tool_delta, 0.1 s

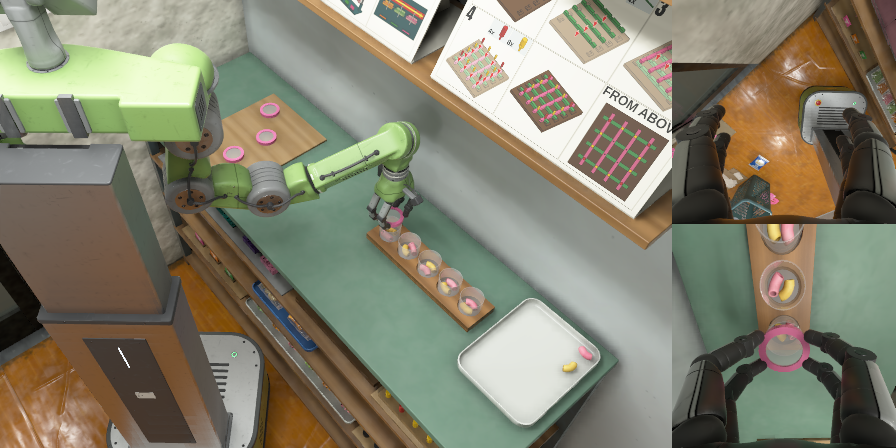R 121 1234 1027, 0 100 0, -78 0 -63, 42, tips 19 -29 146, 18 30 146, -18 29 146, -18 -29 146. L -848 1266 1180, 0 100 0, 100 0 -2, 126, tips 18 74 147, 18 -74 147, -18 -74 147, -18 74 147. Base. Camera 1333, -1 78 63, 100 1 0

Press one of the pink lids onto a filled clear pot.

R504500505500496500485t499519494i502471490m502471490r502527491 L500500500500500500500 B500500500
